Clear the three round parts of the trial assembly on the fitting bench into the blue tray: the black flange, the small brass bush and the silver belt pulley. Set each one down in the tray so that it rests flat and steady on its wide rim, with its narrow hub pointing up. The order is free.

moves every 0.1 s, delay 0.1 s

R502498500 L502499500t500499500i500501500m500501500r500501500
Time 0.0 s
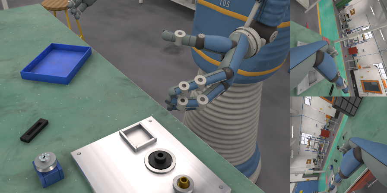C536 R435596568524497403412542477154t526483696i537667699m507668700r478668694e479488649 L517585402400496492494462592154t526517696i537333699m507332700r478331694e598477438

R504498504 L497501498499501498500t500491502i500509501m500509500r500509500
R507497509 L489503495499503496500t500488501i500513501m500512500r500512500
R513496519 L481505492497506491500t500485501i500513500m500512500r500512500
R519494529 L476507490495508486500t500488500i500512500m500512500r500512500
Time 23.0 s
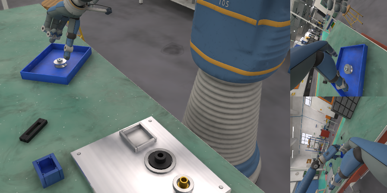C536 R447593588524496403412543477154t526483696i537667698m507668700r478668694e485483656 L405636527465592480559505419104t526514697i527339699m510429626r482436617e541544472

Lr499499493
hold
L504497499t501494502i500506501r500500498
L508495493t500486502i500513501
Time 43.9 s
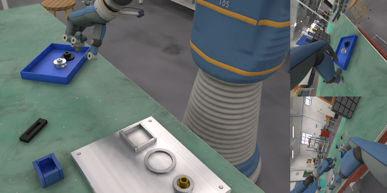C536 R447593588524496403412542477154t526483696i537667698m507668700r478668694e485483656 L438629492468592476572508431022t529458676i531391678m511430619r481435606e560495468

L543504446499492497500e512486495
L543503445499492497500e514489486
L542503445499492497500e515492480
L542502445499492498500e516493476
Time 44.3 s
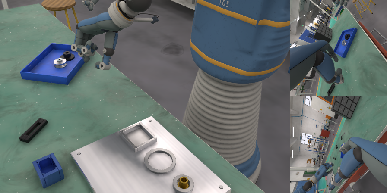C536 R447593588524496403412543477154t526483696i537667698m507668700r478668694e485483656 L451629473470592474578508438022t529458676i531391678m511430620r481435606e565486472

L541501445499493498500e517495473
L541501445499493498500e517496471
L540500444499493498500e518498470
L540500443500493498500e520499468
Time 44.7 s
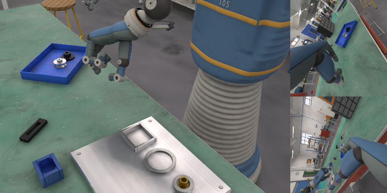C536 R447593588524496403412543477154t526483696i537667698m507668700r478668694e485483656 L465629453473592471583507445022t529458676i531391678m511430620r481435606e571481465

L540500443500493498500e521500467
L540501443500492498500e522501466
L539500443500492498500e523502466
L539500444500492499500e524503466
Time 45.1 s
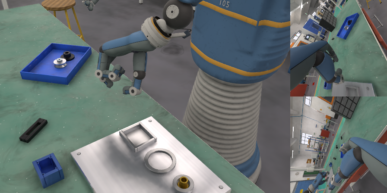C536 R447593588524496403412543477154t526483696i537667698m507668700r478668694e485483656 L478629433477592469588506452022t529458676i531391678m511430620r481435606e579479455

L539500444500493499500e525504466
L540500444500493499500
L539500443500493499500
L539501443500493499500
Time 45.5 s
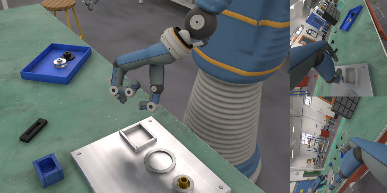C536 R447593588524496403412543477154t526483696i537667698m507668700r478668694e485483656 L491630413480593468591506460022t529458676i531391678m511430620r481435606e589479444

L539502443500492499500e518508477
L539504444500493499500
L539505445499493499500
L539506444499494499500
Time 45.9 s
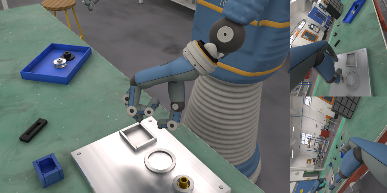C536 R448593588524497403412543477154t526483696i537667698m507668700r478668694e485484656 L504631394483593467594506468022t529458676i531391678m511430620r481435606e599481434

L539508444499494499500
L538511446
L534513451500497500500
L527514462
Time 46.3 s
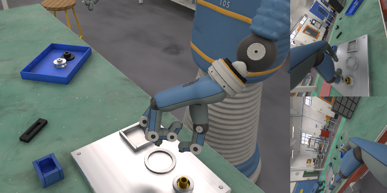C536 R448593588524497403412543477154t526483696i537667698m507668700r478668694e485484656 L518634374486593466596506474022t529458676i531391678m511430620r481435606e606485426

L519513473499498499500
L511508486
L504502494
hold
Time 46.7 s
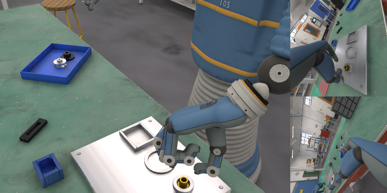C536 R448593588524497403412543477154t526483696i537667698m507668700r478668694e485484656 L525639363486593467597505475022t529458676i531391678m511430620r481435606e608490421

hold
hold
hold
L501508502t500495500i500504500
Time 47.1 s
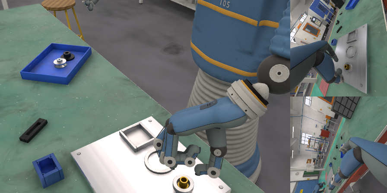C536 R447593588524496403412543477154t526483696i537667698m507668700r478668694e485484656 L525639363487593466597505476022t529458676i531391678m511430620r481435606e608490421

L501517503
L502527503i500504500e496524484
L501530501500500501500t500498499i500502499m500500499r500500499
L502527501t500500501i500502500m500499500r500500501
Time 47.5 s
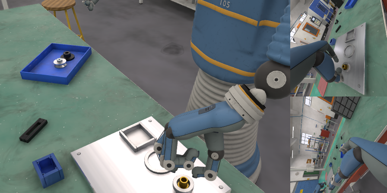C536 R447593588524497403412543477154t526483696i537667698m507668700r478668694e485484656 L525644363487593466597504476015t529454676i531395678m511430620r481435606e607493419

L502521501t500500499i500503499m500500499r500500499
L502511501t500495498i501507498m500500495r500500496
Lt500499500i500501500m500500501r500501500
Lt500501501i500498501r500500502
